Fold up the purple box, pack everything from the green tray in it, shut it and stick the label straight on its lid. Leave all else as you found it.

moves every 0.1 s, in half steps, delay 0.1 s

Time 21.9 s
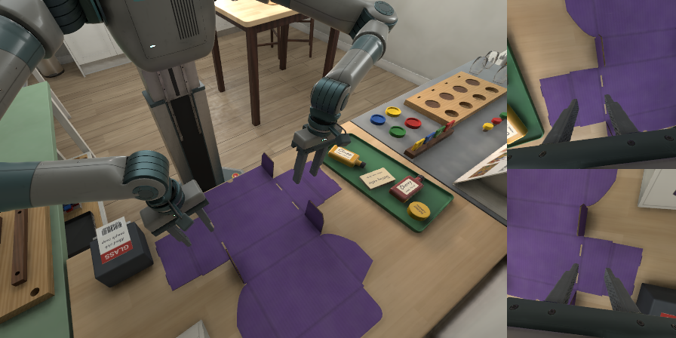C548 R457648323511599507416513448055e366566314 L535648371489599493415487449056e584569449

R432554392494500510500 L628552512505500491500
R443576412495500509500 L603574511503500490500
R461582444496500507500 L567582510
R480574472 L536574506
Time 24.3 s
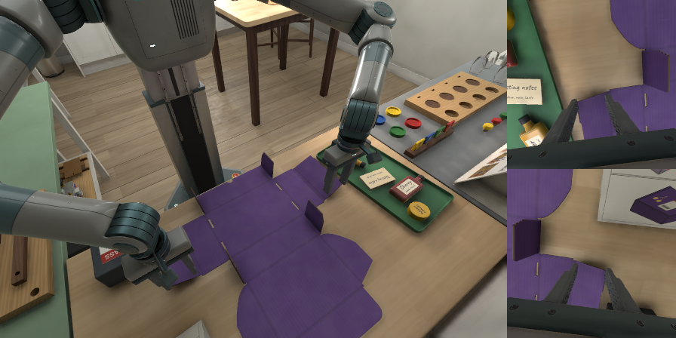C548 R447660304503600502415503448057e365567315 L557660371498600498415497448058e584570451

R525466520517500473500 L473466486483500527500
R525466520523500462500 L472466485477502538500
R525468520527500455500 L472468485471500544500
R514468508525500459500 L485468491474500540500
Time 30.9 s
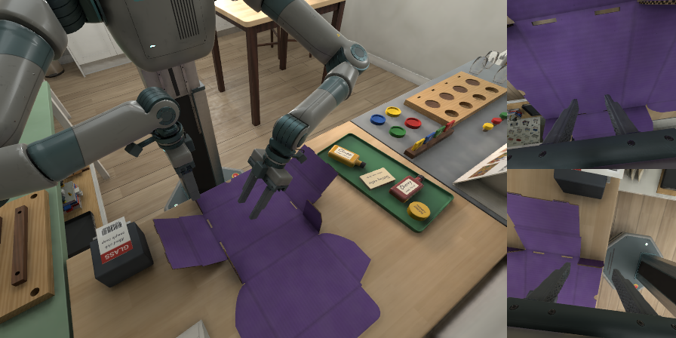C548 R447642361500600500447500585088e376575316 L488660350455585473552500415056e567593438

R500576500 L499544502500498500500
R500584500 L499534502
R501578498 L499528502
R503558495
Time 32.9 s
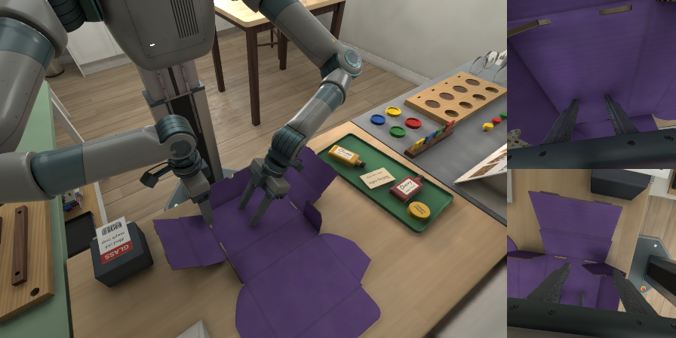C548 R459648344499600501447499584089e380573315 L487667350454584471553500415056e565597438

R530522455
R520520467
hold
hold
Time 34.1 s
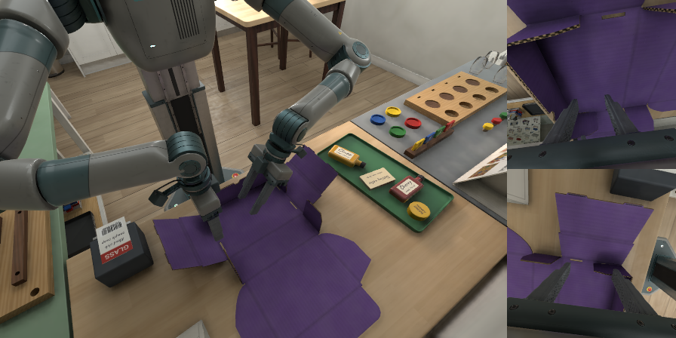C548 R464650335500600501447499585088e383573315 L488654354455585472553500415056e569591440

L466436580
L449484581
L444542558
L449586523e467554504
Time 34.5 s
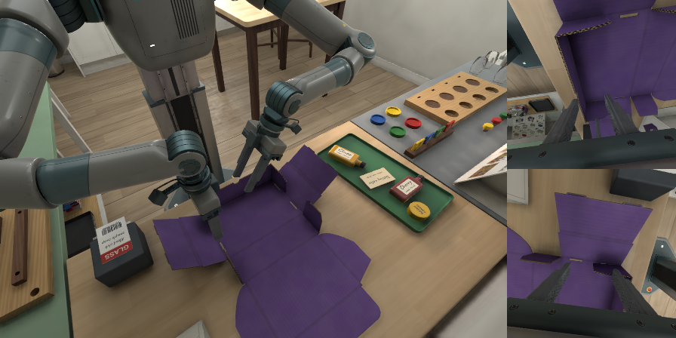C548 R464650335500600501447499585088e382573315 L484644366455585472553500415056e574587445

L461616495502500501500e459558491
L474624482503500502500
L484604484
L495578490503500502500
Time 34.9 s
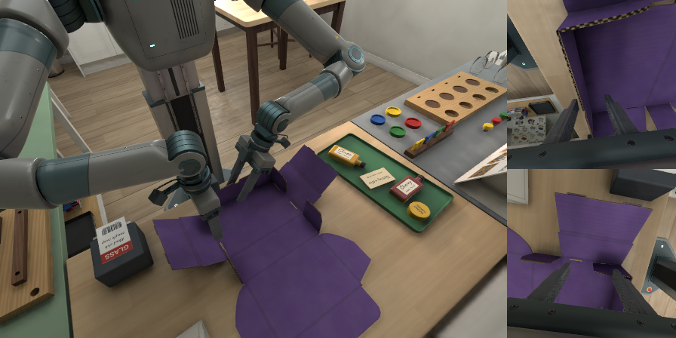C548 R464650335500600501447499585088e383573315 L478661366454585473553501415056e568596445

L498550496507500504500
R497500501 L500532500512500507500
R501462494 L499524502519500511500
R508426479 L499524502523500512500
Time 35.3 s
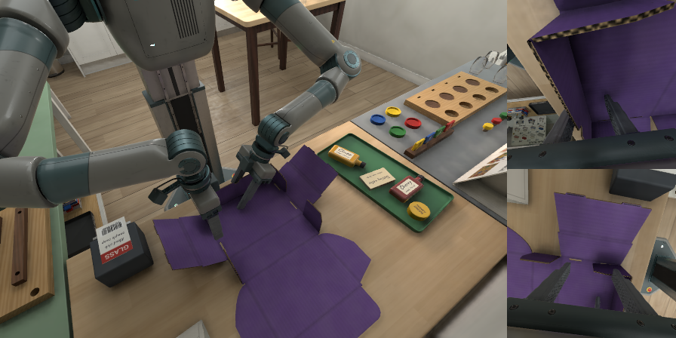C548 R464650336499600500447499585088e383573315 L478666365452584475553505415055e566599444

R529418445 L499524502520500510500
R547438414
R564466389
R572490380
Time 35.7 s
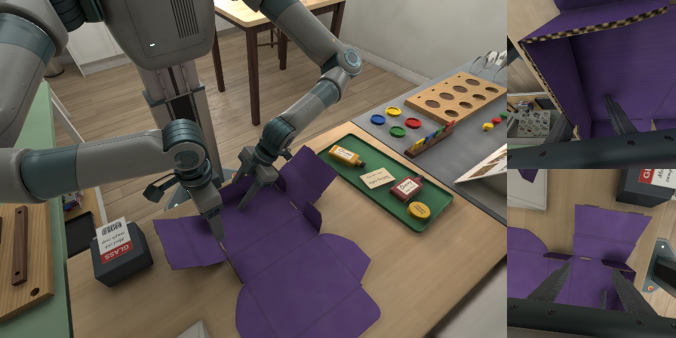C548 R468640328500600500447500585088e384567313 L478666364449583480552512416055e566598443

R565524392
R551558412
R531598444
R516618470
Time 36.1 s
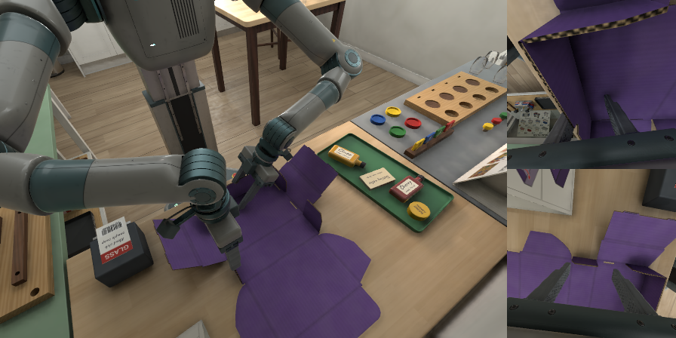C548 R478643312499600501447499585088e393566313 L478666364449583480552512416054e566598442

R506598487
R500562496
hold
hold
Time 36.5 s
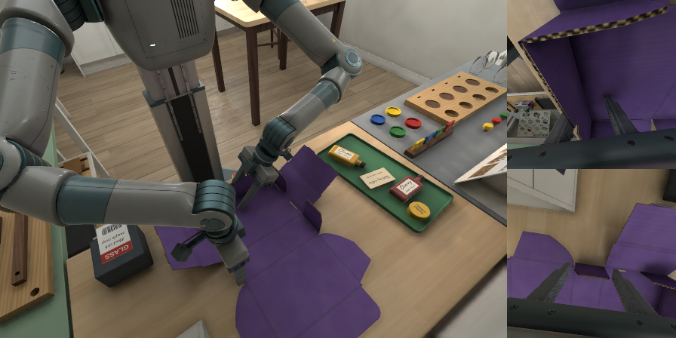C548 R479657309499600500447500585088e396573316 L478666364448583480552512416054e566598442

hold
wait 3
R499502497
R500504496
hold
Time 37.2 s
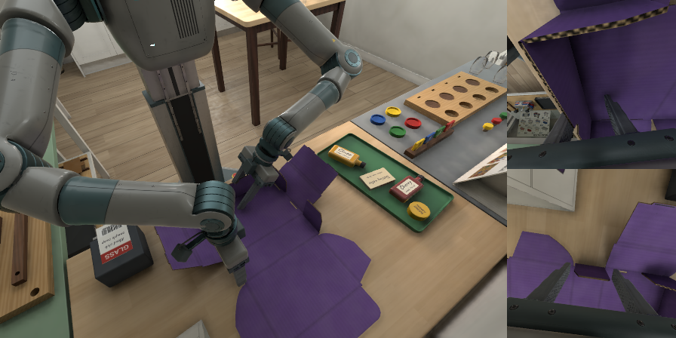C548 R479657309500600500447500585088e396574316 L478666364448583480552512416054e566598442

R499502497
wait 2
R495506504
R492510509
R489512514
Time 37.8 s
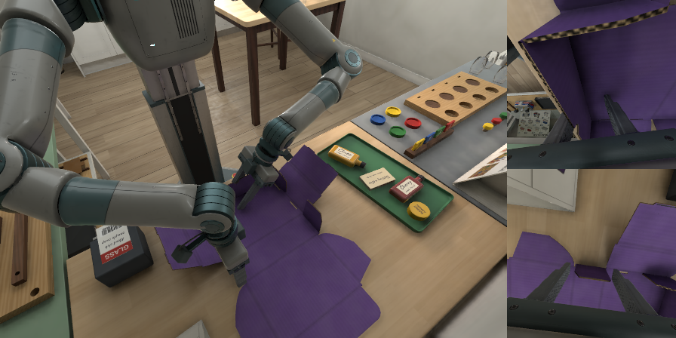C548 R479658309500600500447500585088e396574316 L478666364448583480552512416054e566598442

R489506514
R489494514
R488480516
R484468523
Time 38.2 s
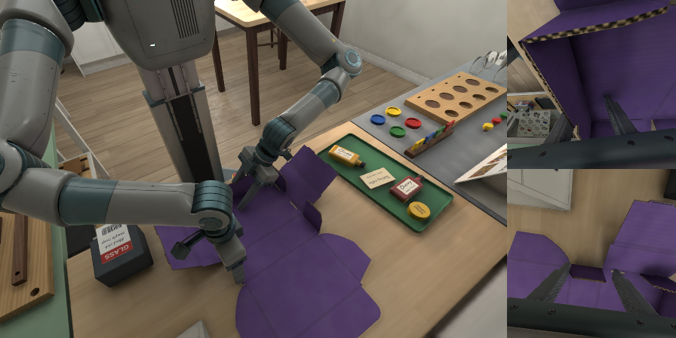C548 R478659311500600499447501585089e395575316 L478666364448583480552512416054e566598442

R479460532
R473460542
R467462550
R463468557
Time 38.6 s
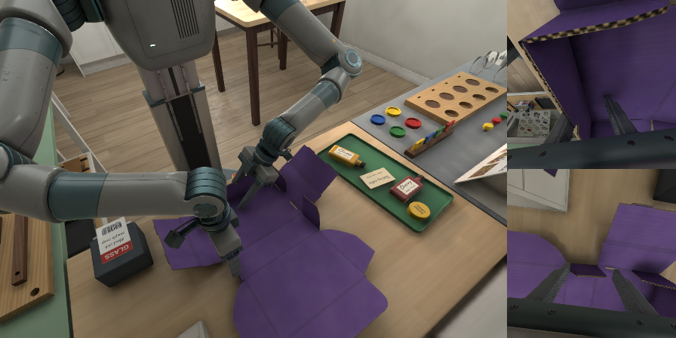C548 R476653314501600498447502585090e391572315 L478666364448583480552512416054e566598442

R462476563
R460486567e476494497
R459496569
R460506567
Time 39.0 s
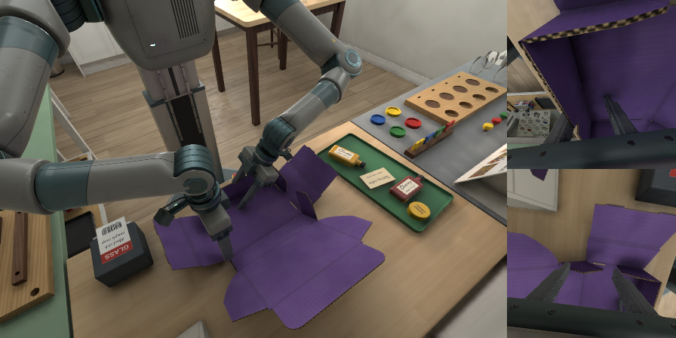C548 R471648322502600498447503585089e387571314 L478666364448583480552512416054e566598442

R462516563
R466524557
R469528547
R478524533
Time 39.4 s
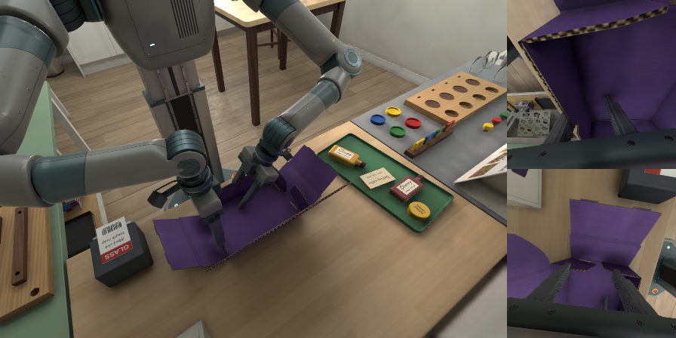C548 R466648332501600497447503585088e383571314 L478666364448583480552512416054e566598442

R486520520
hold
hold
hold
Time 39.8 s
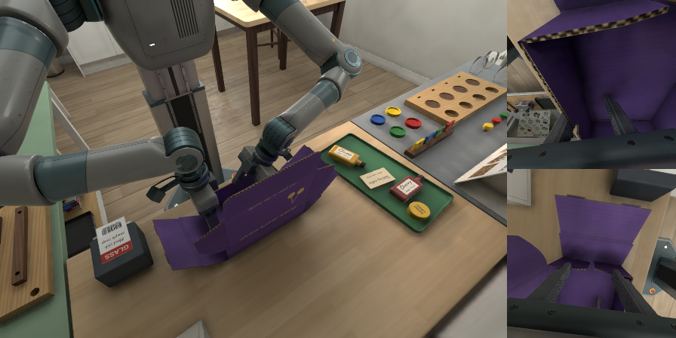C548 R464650335501600498447502585087e382573315 L478666364449583480552512416055e566598442

R495520504503498502479
R495526504 L498520503
R497522501 L503482511499500495500
R498520499 L509438517488500488500
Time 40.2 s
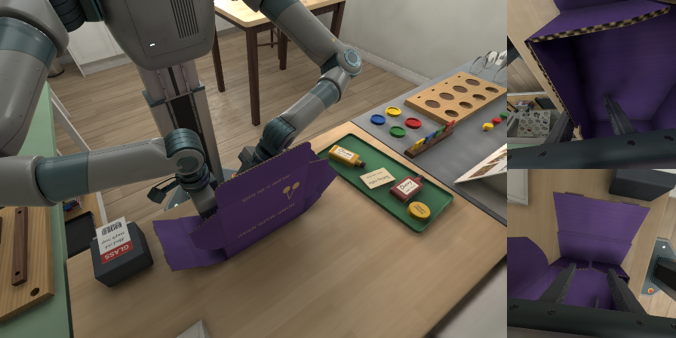C548 R463650336500600499446501584066e382573315 L478666364448583480552512416054e566598442

L517394522485500486500
L527358525484502488500
L542358530486512489500e560416517
L562372533482528487500
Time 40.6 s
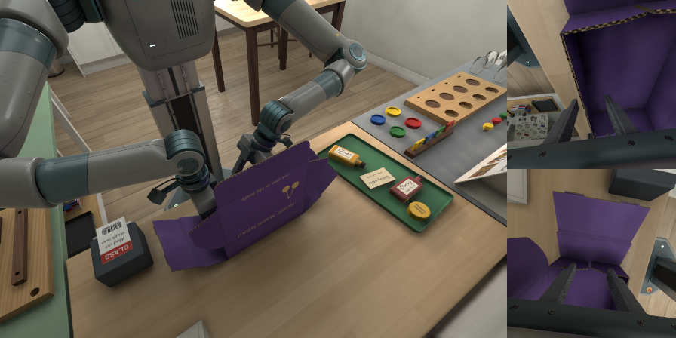C548 R463651336500600500446500584066e382573315 L480654367454585474553503415056e570593445

L586406535476550481500
L608438537471572475500
L623464539466586470500
L631478539463594468500
